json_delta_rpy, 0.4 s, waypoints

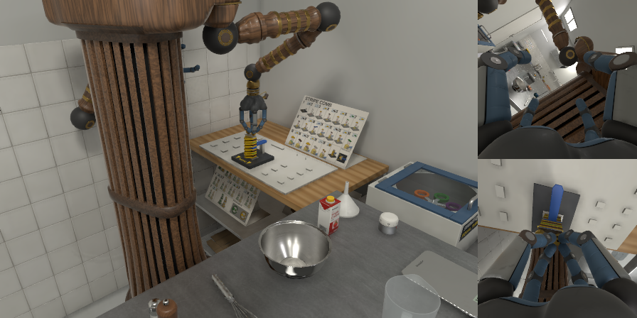R 451 -164 1052, 0 0 -100, -80 -60 0, 13, tips 0 -17 179, 16 0 179, 0 16 179, -16 0 178. L 258 94 1385, -25 -92 30, 38 19 90, 138, tips 0 79 179, 78 0 179, 0 -79 179, -78 0 179. Base. Camera -1030 -999 1714, 76 48 -44, 52 -85 -2

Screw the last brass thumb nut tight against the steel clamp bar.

{"right": {"position": {"x": -0.6, "y": -1.2, "z": -6.2}, "rotation": {"roll": 0.4, "pitch": 0.0, "yaw": -39.1}, "thumb": {"thumb_x": 0.0, "thumb_y": 0.3, "thumb_z": 0.6}, "index": {"index_x": 0.4, "index_y": 0.3, "index_z": 0.3}, "middle": {"middle_x": 0.0, "middle_y": 0.1, "middle_z": -0.2}, "ring": {"ring_x": -0.3, "ring_y": 0.0, "ring_z": 0.2}}, "left": {"position": {"x": -0.2, "y": -0.8, "z": 0.0}, "rotation": {"roll": 0.1, "pitch": 0.0, "yaw": 0.0}, "thumb": {"thumb_x": 0.0, "thumb_y": -0.3, "thumb_z": 0.0}, "index": {"index_x": 0.4, "index_y": 0.0, "index_z": 0.0}, "middle": {"middle_x": 0.0, "middle_y": 0.1, "middle_z": -0.3}, "ring": {"ring_x": -0.4, "ring_y": 0.0, "ring_z": 0.0}}, "base": {"forward": 0.8, "left": -0.3, "turn_left": 0.0}}
